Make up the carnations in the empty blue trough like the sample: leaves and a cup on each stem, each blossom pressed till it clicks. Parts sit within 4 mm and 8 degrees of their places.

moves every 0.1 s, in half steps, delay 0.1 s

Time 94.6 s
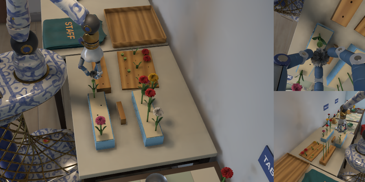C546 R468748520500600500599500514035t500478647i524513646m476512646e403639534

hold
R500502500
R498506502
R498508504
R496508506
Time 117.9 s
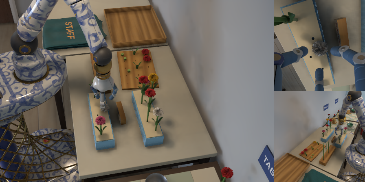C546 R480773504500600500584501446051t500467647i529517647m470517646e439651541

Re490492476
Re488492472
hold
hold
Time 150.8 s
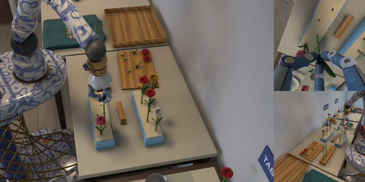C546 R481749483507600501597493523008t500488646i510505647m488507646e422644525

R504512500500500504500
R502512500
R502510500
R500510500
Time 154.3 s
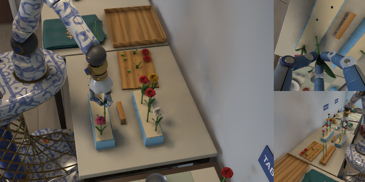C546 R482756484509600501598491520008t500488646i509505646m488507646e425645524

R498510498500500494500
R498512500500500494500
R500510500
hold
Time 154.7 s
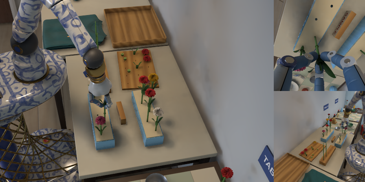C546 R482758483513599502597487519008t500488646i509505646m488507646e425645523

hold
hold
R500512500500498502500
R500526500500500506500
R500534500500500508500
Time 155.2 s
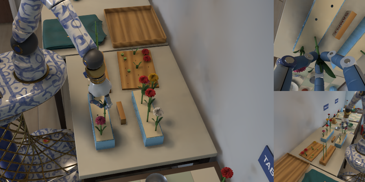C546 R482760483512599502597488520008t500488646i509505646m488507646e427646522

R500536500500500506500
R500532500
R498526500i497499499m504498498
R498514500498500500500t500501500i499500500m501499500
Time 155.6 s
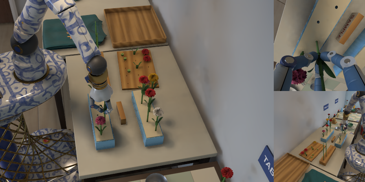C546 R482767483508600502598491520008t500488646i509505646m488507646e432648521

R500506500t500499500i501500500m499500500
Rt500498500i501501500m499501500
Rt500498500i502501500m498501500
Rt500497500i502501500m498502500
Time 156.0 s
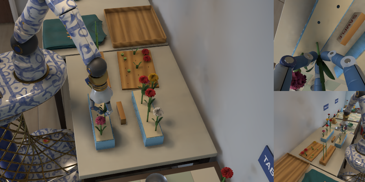C546 R482769483508600501598491520011t500487646i511506646m487507646e433649520

Rt500494500i506504500m495503500
Rt500493500i507504500m495503500
hold
hold
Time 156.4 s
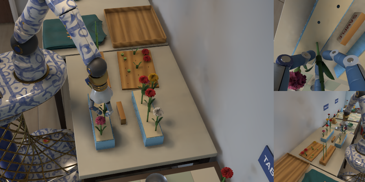C546 R482769483508600501598491520023t500480646i516509646m483510646e433649520

hold
hold
R498498500
R490484498500500502500
R482470496500500504500
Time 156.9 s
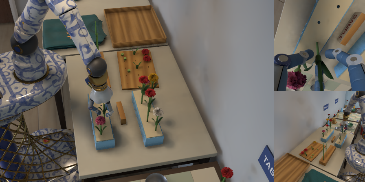C546 R481768483508600501598492520026t500479646i518510647m481511646e432648521

R480458496500500504500
R484452498500500506500
R492448498
R498442500498500504500t500502500i498499500m502499500
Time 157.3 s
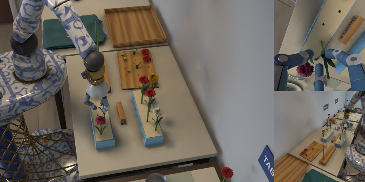C546 R478759483505600501598495520026t500479646i518510647m481511646e427646523

R502434506498498502500t500503499i496498499m503498499
R504430514500496502500t500502500i498499500m501499500
R512442532500494502500t500502499i497498499m503499499
R518460552500492502500t500503499i496498498m504498498
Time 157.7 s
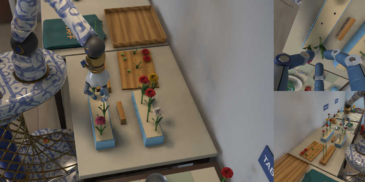C546 R478745485504600500598496522022t500481646i516509646m483509646e420643526

R524480576500490500500t500500501i501500501m500500501
R528498594500488500500t500499501i502501501
R528512600500486502500
R526522602500486502500
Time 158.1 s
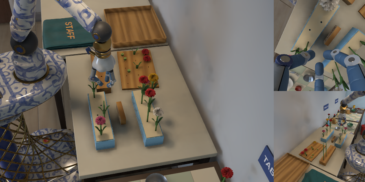C546 R483742502503600500595497530021t500482646i515509646m484509647e416641531

R522528602500486500500
R520530600500486500500
R520532600502484500500
R520534600502484500500
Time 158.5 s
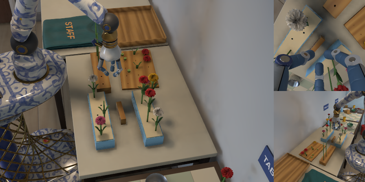C546 R489749527502600499591498541022t500481647i516509647m483509647e419642536

R516534600500484500500
R514536600500484500500
R514536598502484500500
R514538598502484502500
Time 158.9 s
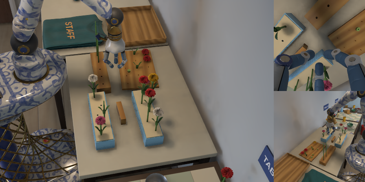C546 R491756546502600499586499550022t500481647i516509647m483509647e424644540

R514538600500484502500
R512538600500486500500
R510538600502486500500
R510538598502486500500
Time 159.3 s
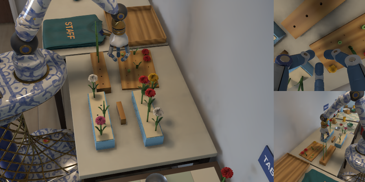C546 R494765570500600499579500561022t500481647i516509647m483509647e435650550

R510540600500486500500
R508540600500486500500
R506540598500486500500
R506540598502486500500
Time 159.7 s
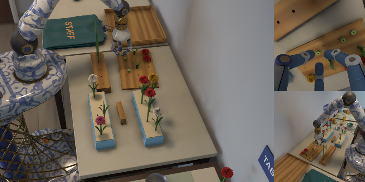C546 R495773589500600499573501568022t500481647i516509647m483509647e441655558

R506540594502488500500
R504540586502490498500
R502536570
R500530552
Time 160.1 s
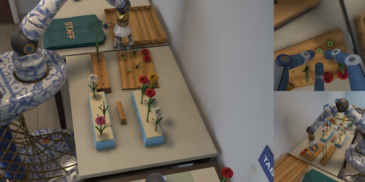C546 R496782608500600499568501574022t500481647i516509647m483509647e447665570

R502528528500498500500
R502526508
R500518500502500500500
hold
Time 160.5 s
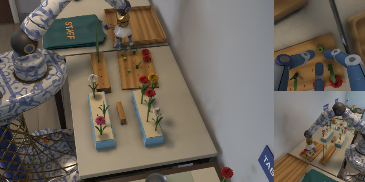C546 R496788614500600499567501574022t500481647i516509647m483509647e449671575

hold
hold
R500514500
R498528500
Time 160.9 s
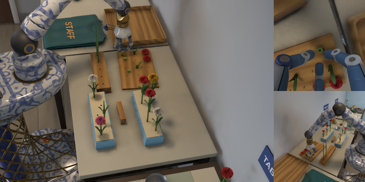C546 R496789614500600499567501574022t500481647i516509647m483509647e450672575

R500536500
R500534498
R500526500
R500518500t500503500i498499500m503498500
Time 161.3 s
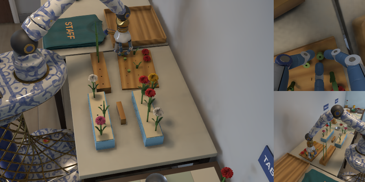C546 R496796613499600499567501574022t500481647i516509647m483509647e452675577

R500510500t500505500i496498500m505497500
R500504500
Rt500505500i496498500m505497500
Rt500505500i495497500m505497499
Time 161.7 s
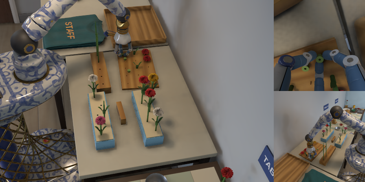C546 R496798614500600499567501574014t500486647i513508647m487507647e452676578

Rt500501499i498499499m503498498
Rt500503498i495497497m507496496
R500498500
R500486498m506497497
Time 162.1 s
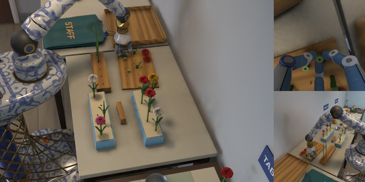C546 R496798614500600499567501574012t500486647i512507647m488506647e452676578

R500470490
R500458472
R502452450
R502450426
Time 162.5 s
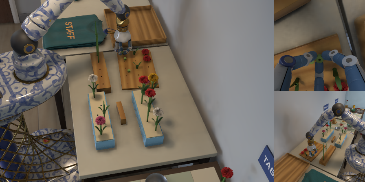C546 R496791609500600500567500574012t500486647i512507647m488506647e451672575

R500450412
R498450404
R498452400
R496454398
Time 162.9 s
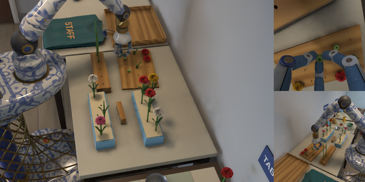C546 R496779588500600500567500574012t500486647i512507647m488506647e445659559

R496456400
R494458400
R492458400
R492458398
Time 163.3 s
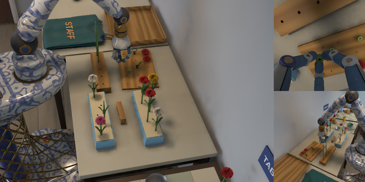C546 R496771569500600500567500574011t500486647i513507647m488506647e440653550

R492460398
R490462400
R488462400
R486460400
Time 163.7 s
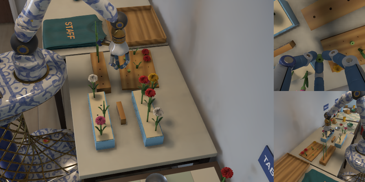C546 R494762547500600500567500574011t500486647i513507647m488506647e432647540

R486462398
R486464400
R486464400
R484464398m505499498
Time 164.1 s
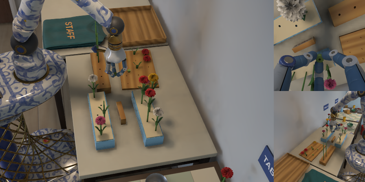C546 R491754525500600500567500574011t500486647i513507647m488506647e425644534

R482464398
R480466398
R478468400
R478470404
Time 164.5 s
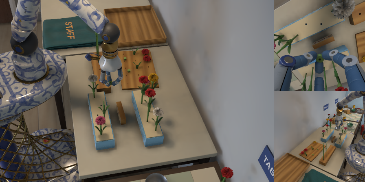C546 R487745500500600500567500574011t500486646i513507647m489506647e421643528

R478474410
R482484426
R488496446
R492512470
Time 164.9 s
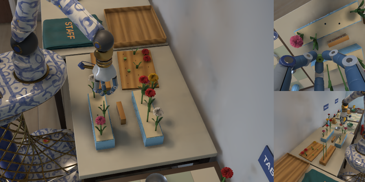C546 R483742484500600500567500574011t500487646i513507647m489506647e421643524

R496522490
R500516500
hold
R500500500
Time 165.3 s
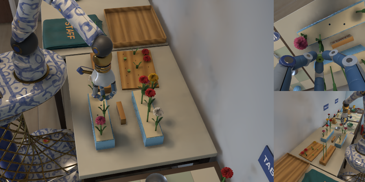C546 R482745483500600499567501574011t500487646i513507647m489506647e422644523

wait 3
R500502502
R498506502
R496510502
R496510500
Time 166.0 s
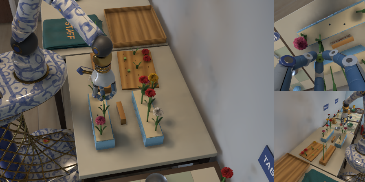C546 R482746483500600499567501574011t500487646i513507647m489506647e422644523

R498510500
R500508500
R504506500
R504506500
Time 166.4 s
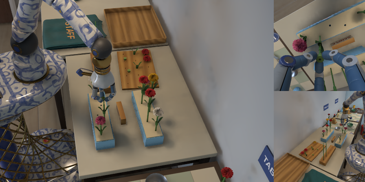C546 R482748483500600499567501574011t500487646i513507647m489506647e423644523

R502508500
R500510500
R500510500
R500510500
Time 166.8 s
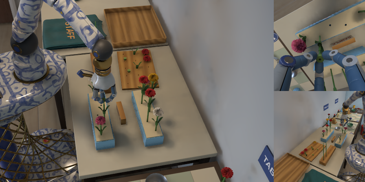C546 R482750483500600499567501574011t500487646i513507647m489506647e424645522

R498510500
R498512500
R500512500502500502500
R502512500
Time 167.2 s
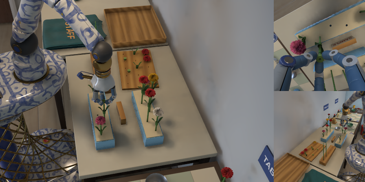C546 R482752483500600499567501574011t500487646i513507647m489506647e426646521

R500510500
R500506500
hold
R500502500
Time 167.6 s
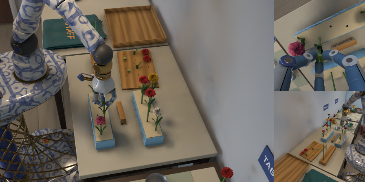C546 R482754483499600500567501574011t500487646i513507647m489506647e427646521

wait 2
Rm503499499
R500502500t500501499i497499499m502500499
Rt500499500i501500500m499500500
Ri501501500m499501500
Rt500498500i502501500m498501500
Rt500497500i502501500m498501500
Rt500496500i503502500m497502500
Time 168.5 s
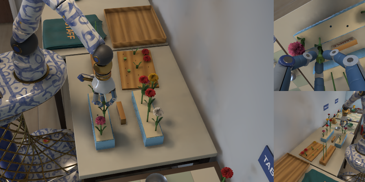C546 R482755483499600500567501574014t500486646i514508647m487507647e427646521

Rm496503500
Rt500498500m497502500
hold
R500496500t500497500i502501500m498502500
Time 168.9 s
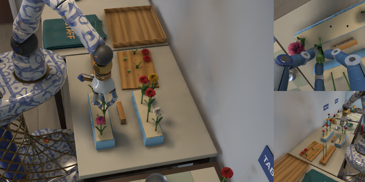C546 R482755483499600500567501574022t500482646i517510647m483509647e427646521

R500480500t500492500i506504500m493504500
R500462502t500486501i511506500m489507500
R504454510t500488500i510506500m489506500
R508456524
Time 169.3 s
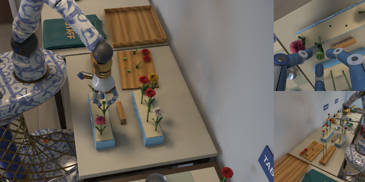C546 R482749483499600500567500574040t500472647i524513647m476514647e424645523

R516472546
R524492568t500499500
R532508586
R534518598
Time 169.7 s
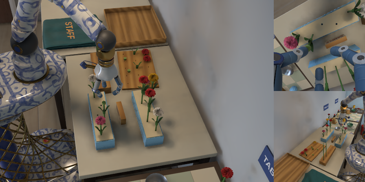C546 R485744492499600500567501574050t500467646i528516647m471517647e422643526

R534524602
R536528604
R536530602
R536530600
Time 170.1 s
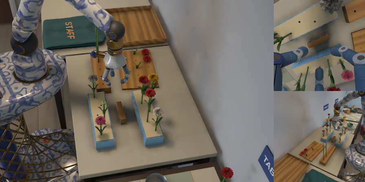C546 R493749514499600500567501574051t500467646i529516647m471517647e425644531

R536528600500500498500
R534530602
R534530602
R534530600
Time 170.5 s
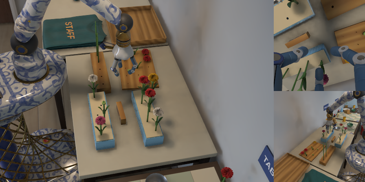C546 R500756536499600499567501574051t500467646i529516647m471517647e433647537

R536528600
R536528600
R536530602
R536530600
